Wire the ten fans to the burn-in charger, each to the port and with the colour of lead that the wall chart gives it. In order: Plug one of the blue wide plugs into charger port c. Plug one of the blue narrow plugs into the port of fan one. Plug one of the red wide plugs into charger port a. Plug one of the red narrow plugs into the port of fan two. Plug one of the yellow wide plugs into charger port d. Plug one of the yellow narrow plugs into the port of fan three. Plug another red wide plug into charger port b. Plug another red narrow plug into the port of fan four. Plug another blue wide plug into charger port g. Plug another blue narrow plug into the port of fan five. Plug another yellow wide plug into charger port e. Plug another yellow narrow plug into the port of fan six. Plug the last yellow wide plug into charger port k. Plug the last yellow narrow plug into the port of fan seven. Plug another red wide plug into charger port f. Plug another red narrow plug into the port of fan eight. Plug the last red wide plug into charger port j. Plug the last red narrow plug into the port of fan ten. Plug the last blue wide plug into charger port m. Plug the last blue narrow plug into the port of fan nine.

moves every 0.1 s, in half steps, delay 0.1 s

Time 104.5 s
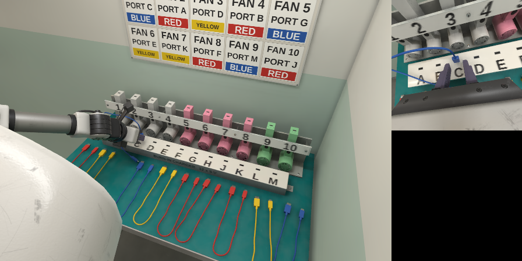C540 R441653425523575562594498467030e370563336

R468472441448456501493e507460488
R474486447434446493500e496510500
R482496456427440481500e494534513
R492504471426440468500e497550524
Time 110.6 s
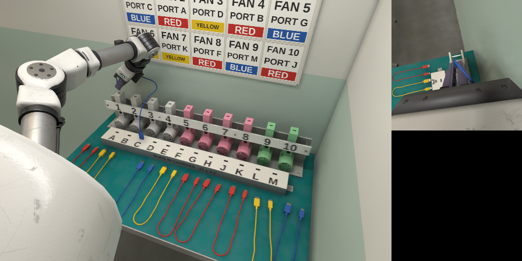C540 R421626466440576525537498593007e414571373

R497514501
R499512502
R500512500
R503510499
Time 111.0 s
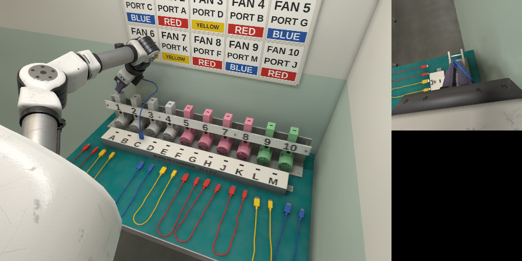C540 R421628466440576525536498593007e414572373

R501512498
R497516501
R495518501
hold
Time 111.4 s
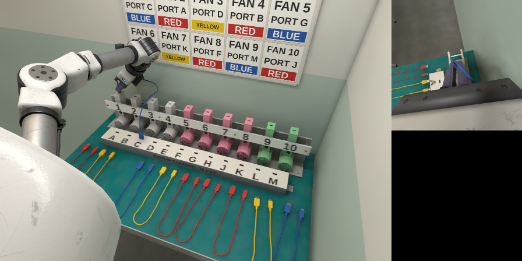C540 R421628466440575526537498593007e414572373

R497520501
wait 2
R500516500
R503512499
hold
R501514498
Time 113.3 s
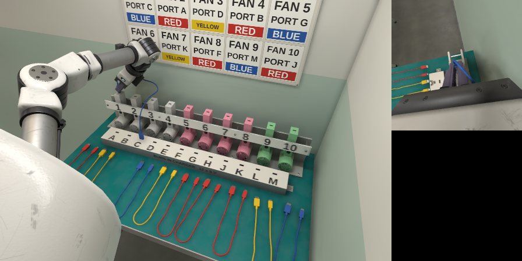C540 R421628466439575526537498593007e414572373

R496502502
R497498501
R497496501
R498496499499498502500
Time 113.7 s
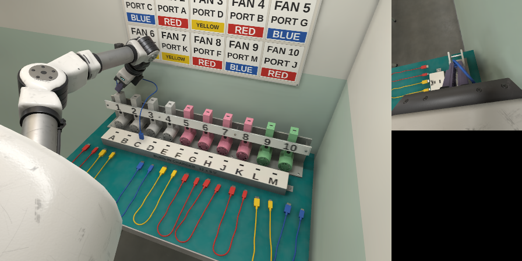C540 R421628467440576525537498593007e413572373

R500500500
R503506499
R503510499
R503510499
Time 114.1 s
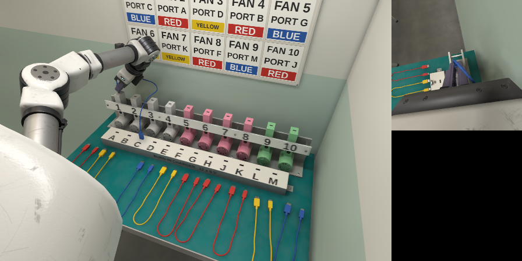C540 R421628466439576524536499593007e414572373

R503512499
R499516502
R496518502
R496520502
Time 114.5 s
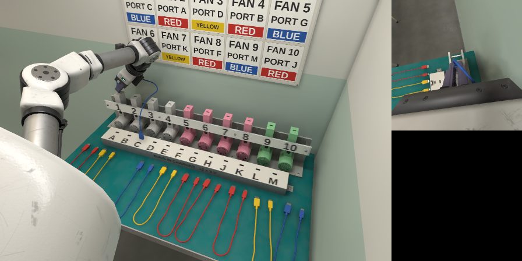C540 R421628466439575525536499593007e415572373

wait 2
R497518501
R497514501
R497508501
R497500501
R497498501
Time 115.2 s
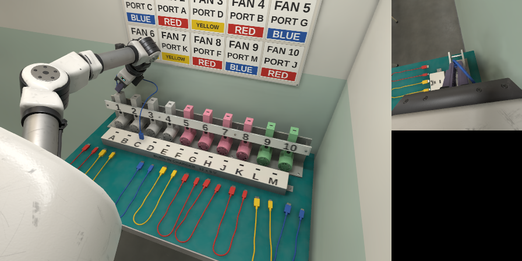C540 R421628466439575524536499593007e414572373

R500496500
hold
R503500499
R503506499
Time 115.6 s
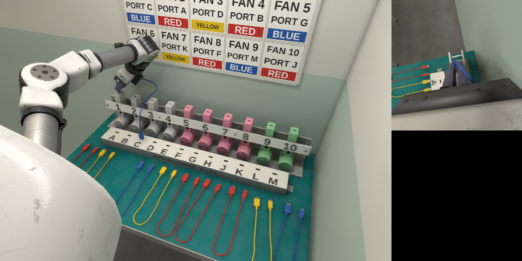C540 R421628466439576524536499593007e414572373

R503510499
R503510499
R503512499
R499516502
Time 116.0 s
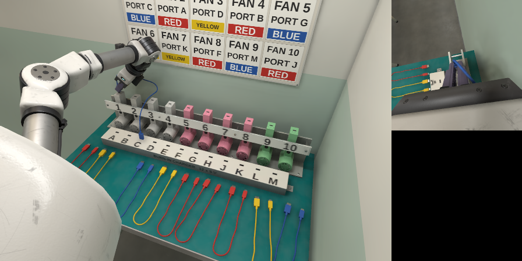C540 R421628466439575525536499593007e414572373

R496518502
hold
R497520501
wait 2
R497518501
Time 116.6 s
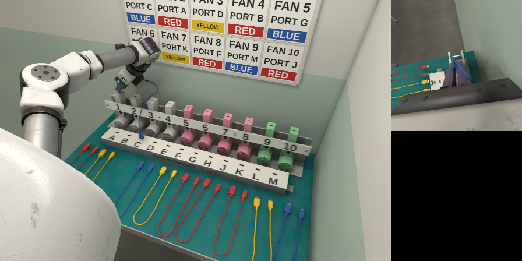C540 R421628466439575525536498593007e414572373

R496514502
R496508502
R497502501
R497498501
R497496501
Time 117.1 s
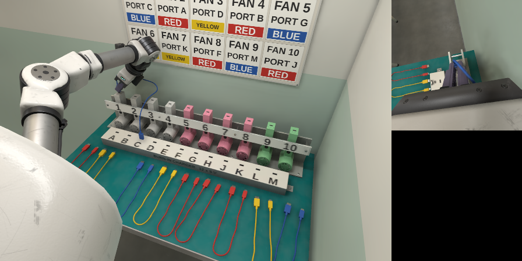C540 R421628466439576524536499593007e414572373

hold
R502500501
R502506501
R503510499
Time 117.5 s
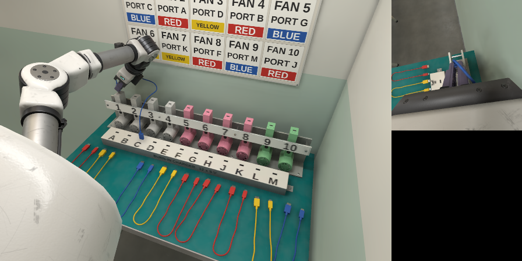C540 R421628467439576524536499593007e414572373

R501510498
R501512498
R497516501
R495518501
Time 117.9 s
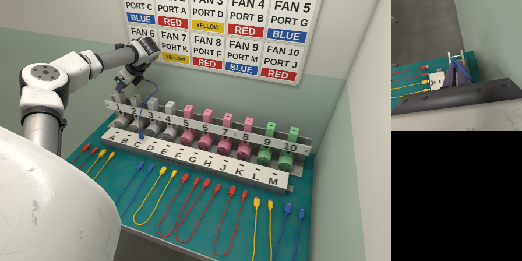C540 R421628467439575525536498593007e414572373

hold
R497520501
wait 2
R497518501
R497514501
R497506501
R497500501
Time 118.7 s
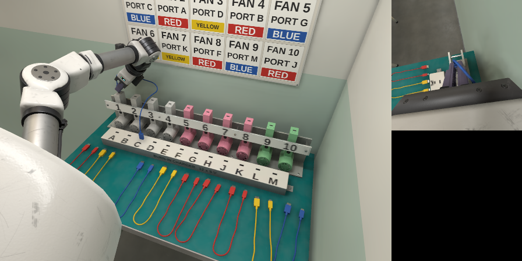C540 R421628467439575525536499593007e414572373

R497498501
R500496500
R504496498
R505500499
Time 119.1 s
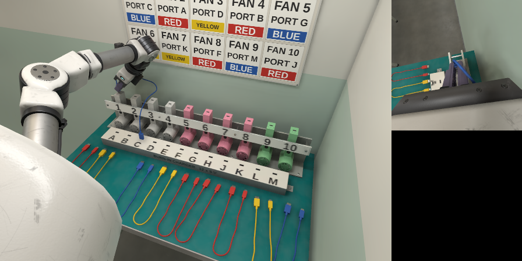C540 R421628466439576524536499593007e414571373

R504506498
R503510499
R501510498
R500512500
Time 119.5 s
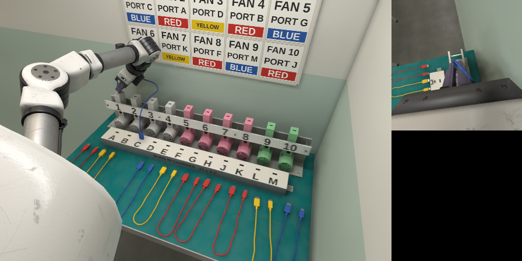C540 R421628466439575524536499593007e415572373

R497516501
R495518501
hold
R496520502
hold
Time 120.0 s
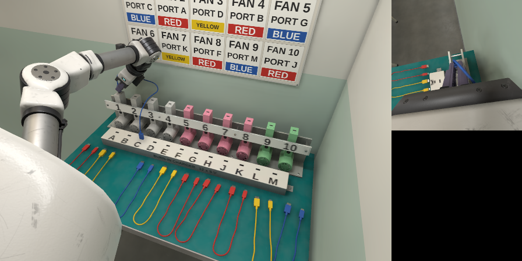C540 R421628466439575525536499593007e415572373

hold
R500516500
R503512499
hold
R500514500
R496514502
R492514502
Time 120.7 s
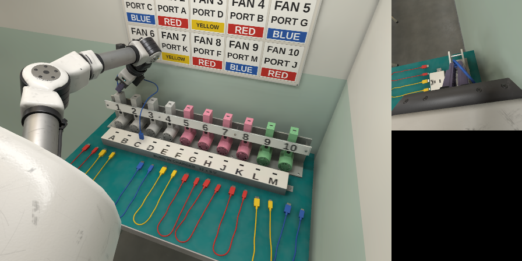C540 R421628466439575525536498593007e415572373

R491516504
R493518503
R495522501
R496524502
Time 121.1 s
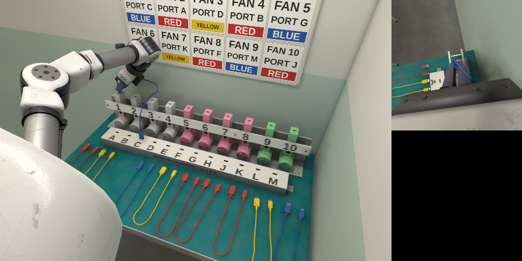C540 R421628466439575525536499593007e415572373

hold
R496524502
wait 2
R495522501
R495518501
R495510501
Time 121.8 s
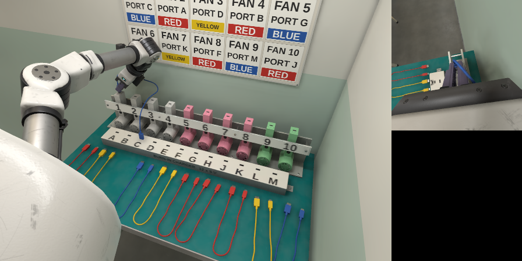C540 R421628466439575525536498593007e415572373

R496502502
R496498502
R497496501
hold
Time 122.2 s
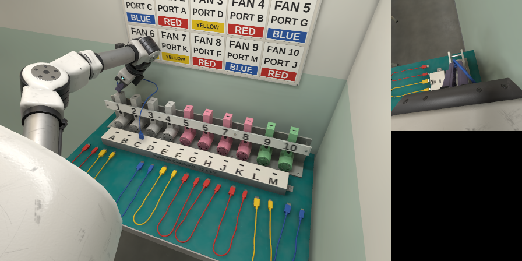C540 R421628467439576524536499593007e414571373

hold
R502504501
R503510499
R503512499
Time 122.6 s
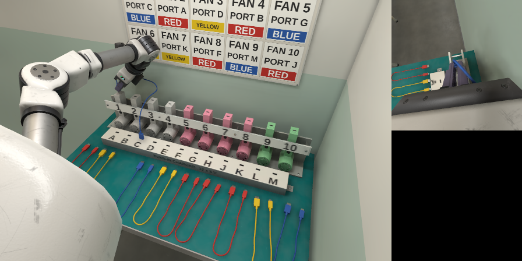C540 R421628467439576524536499593007e415572373

R501512498
R497514501
R495518501
hold
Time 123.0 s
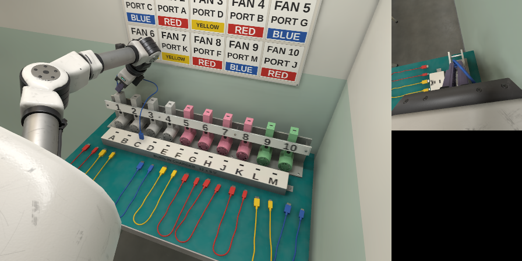C540 R421628466439575525536498593007e415572373

R497520501
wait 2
R497516501
R497512501
R498504499498500499500
R499496497500500500500
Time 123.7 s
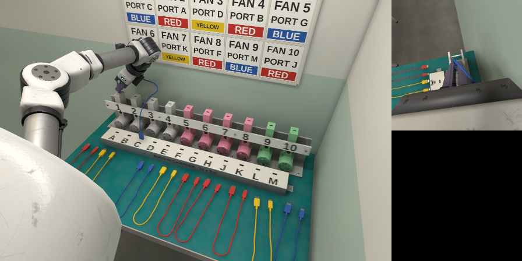C540 R421628466439575525536499593007e415572373

R498490496
R498488496
hold
hold
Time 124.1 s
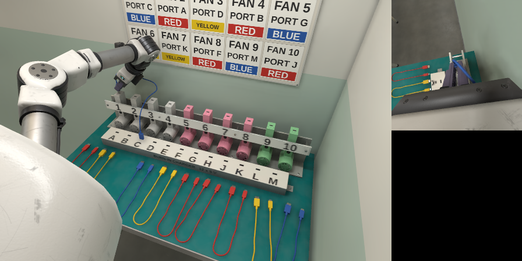C540 R421627466439575525536498593007e414570373

hold
R500502500
R500504500
R500506500
R500508500
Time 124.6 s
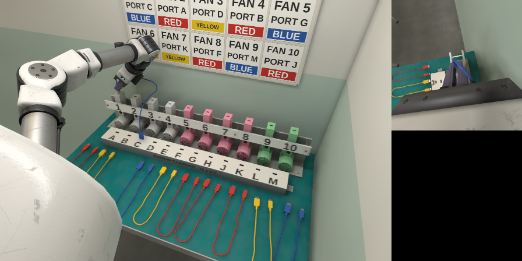C540 R421627466439575525536499593007e414571373

R500508500
R500510500
R501510498
R501512498
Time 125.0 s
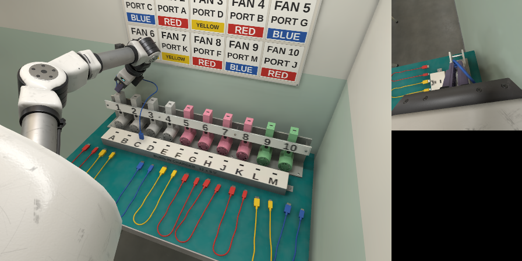C540 R421628466439575525536498593007e414571373

R499514502
R496516502
R496518502
R497516501
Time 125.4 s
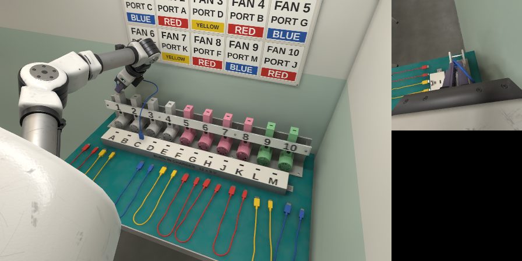C540 R420629466438575525536498593007e414572373

hold
hold
R497518501
R497522501
R497524501
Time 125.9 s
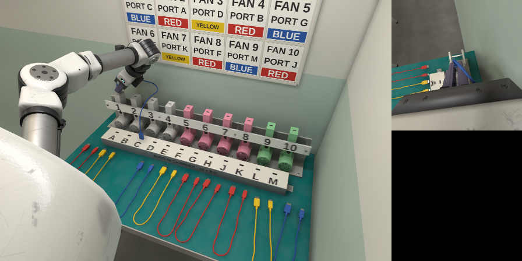C540 R420629466438575525536498593007e414572373

R497518501
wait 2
R500510500
R501502498
R503500499
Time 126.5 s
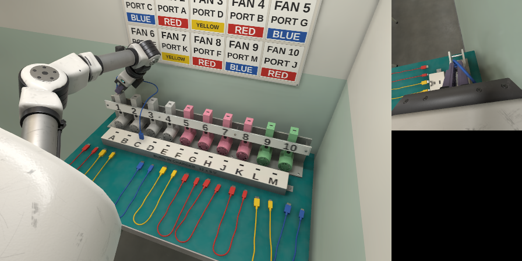C540 R420630466438574525536498593007e414572373

hold
hold
R501500498500500500514
hold
hold
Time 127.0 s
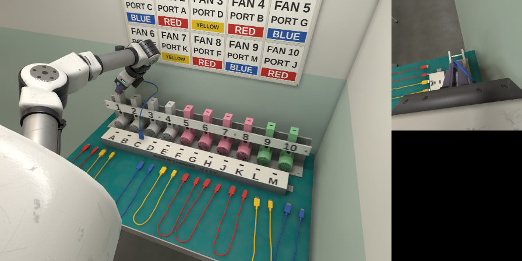C540 R420630466438575525536498593007e414572373

hold
hold
R499500502
hold
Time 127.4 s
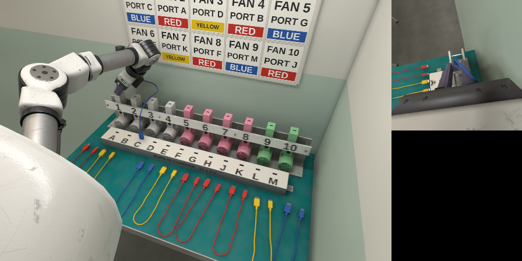C540 R421630466439575525536499593021e414572373

hold
hold
R505484499500502493500e488494493
R511464497502504482500e475484487
R516430496502510462500e450470474
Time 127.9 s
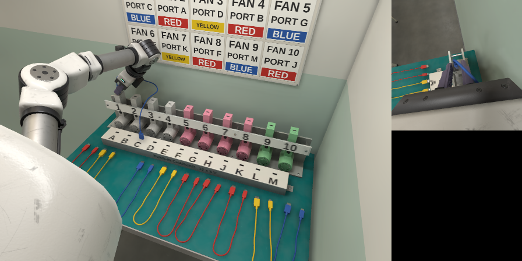C540 R421628466441577525537497593021e412570372

R519404495501516442500
R511388490500522423500
R499390478499524417503
R478418451498512426500
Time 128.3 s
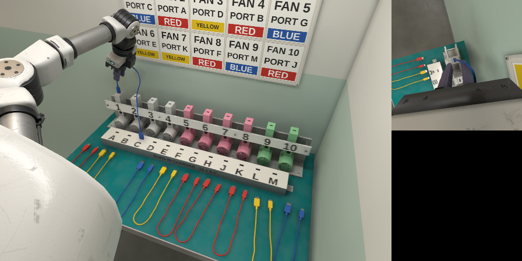C540 R424609464481593530542480588021e396565363

R464452424497498444505
R450488401493480461500
R442508387491470473500
R439520381487464478500
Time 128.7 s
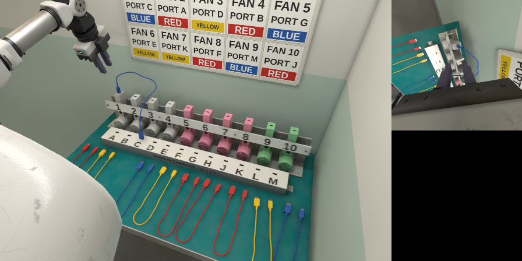C540 R418601451512595529532468589026e381567351

R438524382486464480504
R441536398489456479500
R443552416494446475500
R448578447502432466500
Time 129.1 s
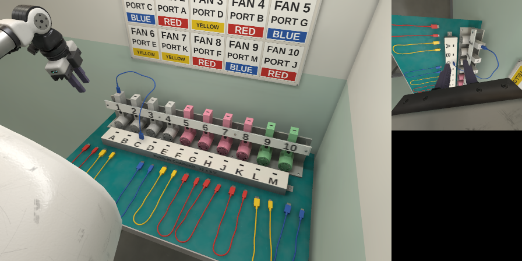C540 R404607427519594528498472596030e361573325

R449600476507420458500
R452614494510414450500
R455616501511414448500
R461614502511422448500
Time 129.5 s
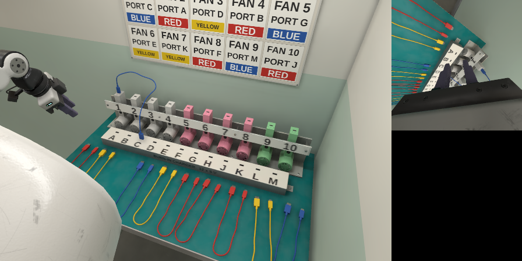C540 R394627422527585546440478577030e354592307

R469610505510434452500e504616437
R480604509510450464500
R492594514509466477500
R500570512506480490500
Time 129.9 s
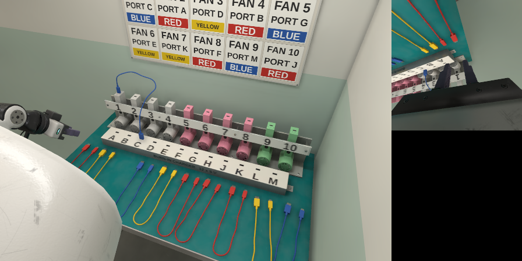C540 R389649423527573563410496543030e355613297

R502546508505488496500
R500520504503494499500
hold
hold
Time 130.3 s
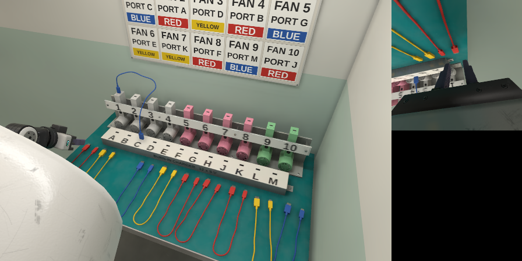C540 R389657425525570567407498536030e357617296

R500500500500500500500
hold
R501508503
R502522508
R505538515501500498500
